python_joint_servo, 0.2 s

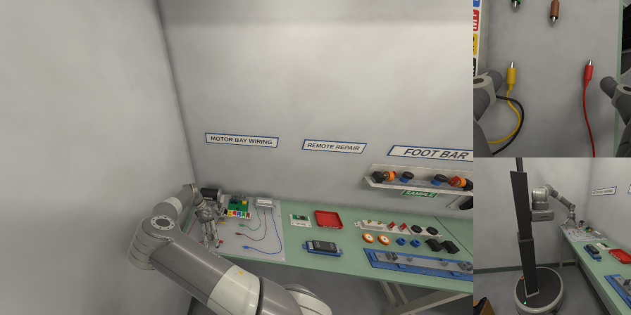R joints -65 74 -54 86 -119 -84 42, 521 186 885, -25 -46 -85, -96 25 14, 120, tips 0 -73 176, 30 122 159, 0 71 178, -30 125 157. Torso joints 856. Base. Camera 27 147 1741, 80 -10 -60, -12 -99 0
arm.servo_j([-1.127, 1.294, -0.934, 1.495, -2.078, -1.471, 0.729])
arm.gripper.move(0.120)
arm.move_thumb(0.000, -0.073, 0.176)
arm.move_index(0.030, 0.122, 0.159)
arm.move_middle(0.000, 0.071, 0.178)
arm.move_ring(-0.030, 0.125, 0.157)
torso.move(0.856)
base.move(0.000, 0.000, 0.000)

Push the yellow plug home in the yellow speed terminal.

arm.servo_j([-1.133, 1.298, -0.930, 1.501, -2.074, -1.457, 0.724])
arm.gripper.move(0.121)
arm.move_thumb(0.000, -0.072, 0.176)
arm.move_index(0.030, 0.126, 0.156)
arm.move_ring(-0.030, 0.125, 0.156)
